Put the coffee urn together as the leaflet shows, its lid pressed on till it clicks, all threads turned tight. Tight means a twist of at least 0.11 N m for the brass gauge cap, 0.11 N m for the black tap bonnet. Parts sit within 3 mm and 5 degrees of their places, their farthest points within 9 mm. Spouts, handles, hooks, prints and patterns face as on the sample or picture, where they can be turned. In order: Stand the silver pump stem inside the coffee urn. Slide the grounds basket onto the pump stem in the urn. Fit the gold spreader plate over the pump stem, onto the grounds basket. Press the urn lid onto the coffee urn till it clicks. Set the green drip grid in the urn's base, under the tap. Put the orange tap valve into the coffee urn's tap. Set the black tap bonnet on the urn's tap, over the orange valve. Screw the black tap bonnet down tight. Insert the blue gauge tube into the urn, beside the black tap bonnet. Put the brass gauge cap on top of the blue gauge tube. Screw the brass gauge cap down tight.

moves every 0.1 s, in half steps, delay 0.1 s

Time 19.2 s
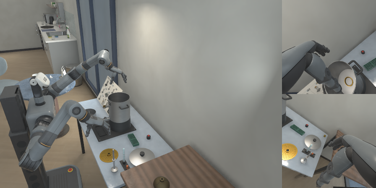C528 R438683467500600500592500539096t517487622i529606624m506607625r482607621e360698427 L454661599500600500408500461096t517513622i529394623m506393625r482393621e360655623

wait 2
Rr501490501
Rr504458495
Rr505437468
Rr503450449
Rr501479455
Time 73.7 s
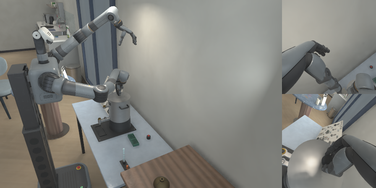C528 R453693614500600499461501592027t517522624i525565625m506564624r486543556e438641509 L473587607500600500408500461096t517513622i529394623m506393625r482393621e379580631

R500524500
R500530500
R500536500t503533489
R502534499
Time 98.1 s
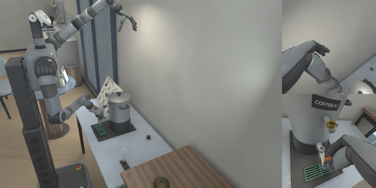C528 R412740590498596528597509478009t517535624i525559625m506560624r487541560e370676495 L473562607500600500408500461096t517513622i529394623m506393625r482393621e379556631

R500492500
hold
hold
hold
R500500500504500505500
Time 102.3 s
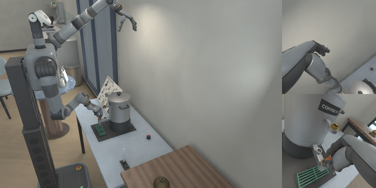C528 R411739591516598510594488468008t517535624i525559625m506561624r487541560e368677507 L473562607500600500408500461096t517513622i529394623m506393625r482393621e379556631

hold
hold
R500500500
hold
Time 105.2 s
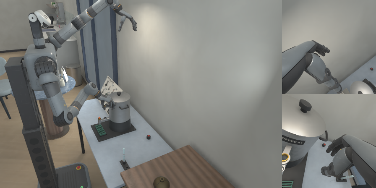C528 R439706571508600499599492514046t517516623i526578625m506578625r487540566e386669482 L473562607500600500408500461096t517513622i529394623m506393625r482393621e379555631

R596480484487466499500e565458480
R596484490487466499500e565456484
R596488495488464497500e560458493
R596492499488464497500e557460501
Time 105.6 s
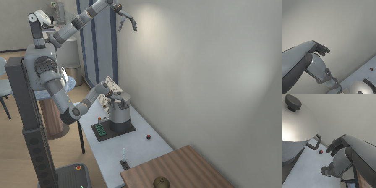C528 R459702568509599491592495539046t517516623i526578625m506578625r487540566e400660477 L473562607500600500408500461096t517513622i529394623m506393625r482393621e379555631

R598494505489466494500e557460510
R600496508489466494500
R600502513489464494500
R602506518490466493500 L500500500
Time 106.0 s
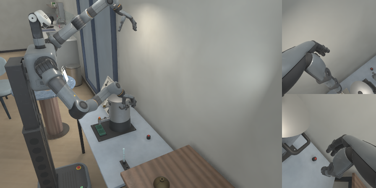C528 R481700569516598485578497562046t517516623i526578625m506578625r487540566e412652479 L473562607500600500408500461096t517513622i529394623m506393625r482393621e379556631

R604514522490468493500
R601522525490468491500
R594532524492472492500
R581548519494476492500
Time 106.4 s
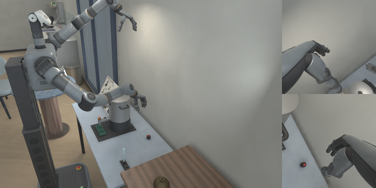C528 R503704573524595482561499579046t517516623i526578625m506578625r487540566e423645490 L473562607500600500408500461096t517513622i529394623m506393625r482393621e379556631

R562556512495480493500
R537550504
R514536498499496498500
R500520496
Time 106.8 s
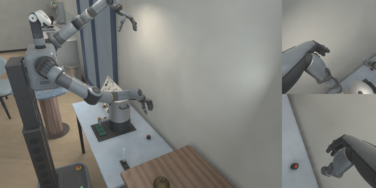C528 R516713575529594482552500586046t517516623i526578625m506578625r487540566e427642504 L473562607500600500408500461096t517513622i529394623m506393625r482393621e379556631

hold
hold
hold
hold
hold
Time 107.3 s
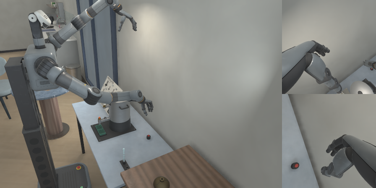C528 R515715574529594482551500586046t517516623i526578625m506578625r487540566e426643505 L473562607500600500408500461096t517513622i529394623m506393625r482393621e379556631

R499502503
hold
hold
R500500500
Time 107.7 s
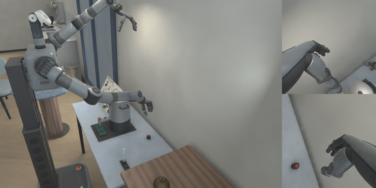C528 R515715575529594482551500586046t517516623i526578625m506578625r487540566e426643505 L473562607500600500408500461096t517513622i529394623m506393625r482393621e379556631

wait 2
R500504500 L500504500
R500512500e502510499 L500512500e500512500
R500524500e503522497 L498524501e499526498
R500536500e500536496 L500536500e501538497
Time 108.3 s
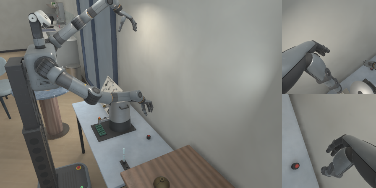C528 R515717575529594482551500586046t517516623i526578625m506578625r487540566e427646505 L473564607500600500408500461096t517513622i529394623m506393625r482393621e379558631

R500544500e500544500 L500544500e501542502
R500552500e497546503 L500552500e501546506
R500554500e498546505 L500554500e500548509
R498546501e499544503 L500548500e501544502
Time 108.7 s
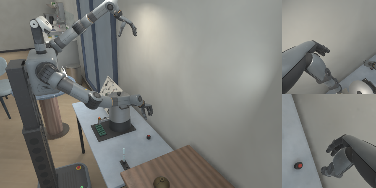C528 R515726575529594482551500586046t517516623i526578625m506578625r487540566e426653506 L473572607500600500408500461096t517513622i529394623m506393625r482393621e379565632

R500540500e500542500 L498542501e500542500
R500540500e499542498 L498540501e500542500
R500542500e500544500 L499542498e500544500
R500542500e500544500 L500542500e502544499
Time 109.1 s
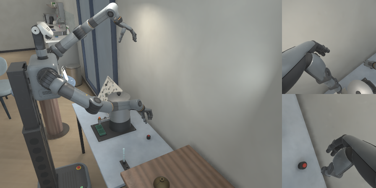C528 R515736575529594482551500586046t517516623i526578625m506578625r487540566e426662506 L473582607500600500408500461096t517513622i529394623m506393625r482393621e379575632

R500544500e500544500 L500542500e500542500
R500540500e501542497 L500540500e501540497
R500540500e501542497 L500540500e501542497
R499542498e499544498 L497542499e500544500
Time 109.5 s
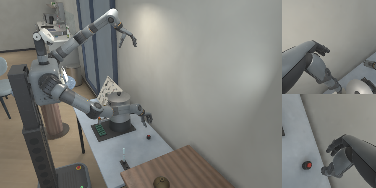C528 R515746575529594482551500586046t517516623i526578625m506578625r487540566e426674506 L473593607500600500408500461096t517513622i529394623m506393625r482393621e379587632

R500544500e499544498 L497542499e500544500
R500544500e500544500 L500544500e500544500
R500542500e499544498 L500544500e500542500
R500542500e499544498 L500544500e500542500
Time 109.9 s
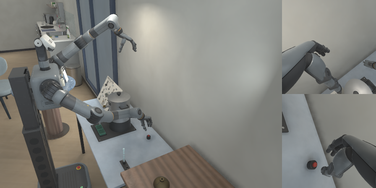C528 R515754575529594482551500586046t517516623i526578625m506578625r487540566e426681506 L473601607500600500408500461096t517513622i529394623m506393625r482393621e379594632

R500542500e499544498 L500542500e500544500
R500536500e500542496 L500536500e502542495
R498528501e503536492 L500526500e500534491
R500516500e502522495 L497514499e499520494
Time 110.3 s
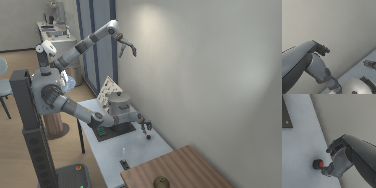C528 R515763575529594482551500586046t517516623i526578625m506578625r487540566e426690506 L473610607500600500408500461096t517513622i529394623m506393625r482393621e379603631

Re502504499 L497506499
hold
hold
hold
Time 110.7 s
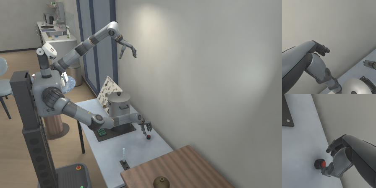C528 R516765575529594482551500586046t517516623i526578625m506578625r487540566e427692505 L473611607500600500408500461096t517513622i529394623m506393625r482393621e379605631

hold
R503516497
R508528492t500503500i500497500m500497500 L500500500
R509536491t500505500i500495500m500495500
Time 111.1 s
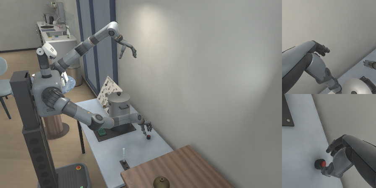C528 R516766575529594482551500586046t517516623i526578625m506578625r487540566e427693506 L473612607500600500408500461096t517513622i529394623m506393625r482393621e379605631

R512536493t500505500i500495500m500495500
R510534493t500504500i499495500m500495500
R508528494t500503500i499495500m500495500
R505516496t500503500i499495500m500495500
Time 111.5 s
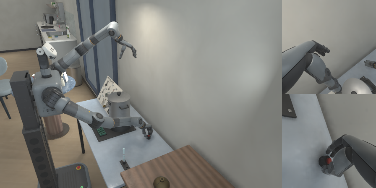C528 R518774573529594482551500586035t517521623i526572625m506572625r487540566e426694512 L473612607500600500408500461096t517513622i529394623m506393625r482393621e379605631

Rt500503500i499494500m500495500
R500500500t500499500i500499500m500495500
Rm500494500
Rt501505499i500496499m500499499
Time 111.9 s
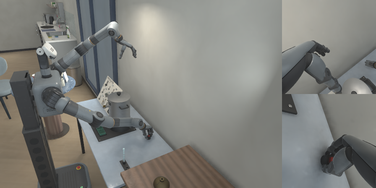C528 R519776573529594482551500586029t517522624i525568625m506566625r487540566e425694515 L473612607500600500408500461096t517513622i529394623m506393625r482393621e379605631

Rt501512498i499493498m500498498r500500498
Ri500494499r500500497
Rt501511498m500496499r500500497
Rt501512498i499494499m500496499r500500497
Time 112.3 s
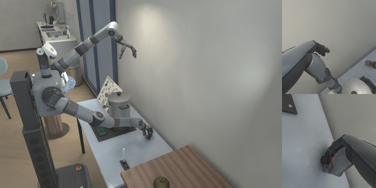C528 R519776573529594482551500586027t517523623i525567625m506566624r487540565e425694515 L473612607500600500408500461096t517513622i529394623m506393625r482393621e379605631

Ri499493498m500495498r500500497
Rr500500497
Rr500500497
Rt501513497
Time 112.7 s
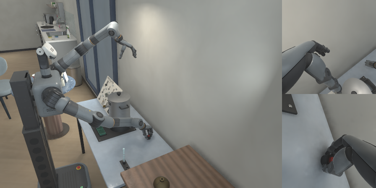C528 R519776573529594482551500586027t516523623i525567625m506565624r487540561e425694515 L473612607500600500408500461096t517513622i529394623m506393625r482393621e379605631

R499498498r500501497
R499494498i499492498 L500496500
R500484500t502513497m500495498e499486498 L500484500e500486500
R501470502t502514497r500501499e499468503 L499468498e501468502
